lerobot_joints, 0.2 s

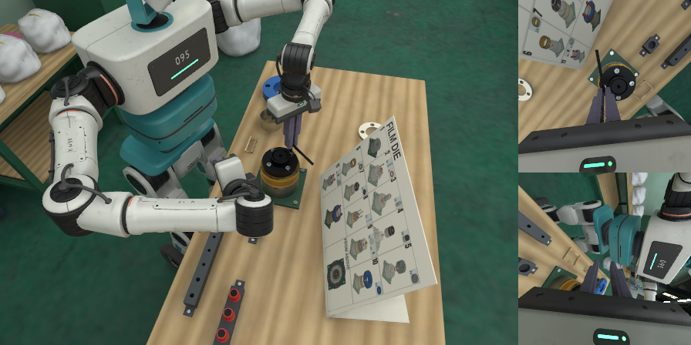R joints 94 38 -94 74 -30 111 -14, 369 -150 232, -75 43 -50, -44 25 87, 26. L joints 107 24 -97 97 -74 88 -130, 439 67 170, 0 0 -100, -38 -93 0, 5. Torso joints 386. Base. Camera 734 -472 824, -37 49 -79, 82 58 -3
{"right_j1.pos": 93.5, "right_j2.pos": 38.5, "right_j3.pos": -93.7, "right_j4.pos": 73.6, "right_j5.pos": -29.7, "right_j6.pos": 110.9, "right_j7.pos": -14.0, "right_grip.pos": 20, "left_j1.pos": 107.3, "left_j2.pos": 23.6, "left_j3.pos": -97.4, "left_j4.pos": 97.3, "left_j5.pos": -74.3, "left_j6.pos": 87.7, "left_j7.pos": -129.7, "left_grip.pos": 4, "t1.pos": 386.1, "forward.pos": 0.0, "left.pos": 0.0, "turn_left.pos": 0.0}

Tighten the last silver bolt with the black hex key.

{"right_j1.pos": 93.6, "right_j2.pos": 38.5, "right_j3.pos": -93.7, "right_j4.pos": 73.6, "right_j5.pos": -29.7, "right_j6.pos": 110.9, "right_j7.pos": -14.0, "right_grip.pos": 20, "left_j1.pos": 108.6, "left_j2.pos": 23.1, "left_j3.pos": -99.0, "left_j4.pos": 97.1, "left_j5.pos": -73.2, "left_j6.pos": 86.5, "left_j7.pos": -101.0, "left_grip.pos": 0, "t1.pos": 386.1, "forward.pos": 0.0, "left.pos": 0.1, "turn_left.pos": 0.0}
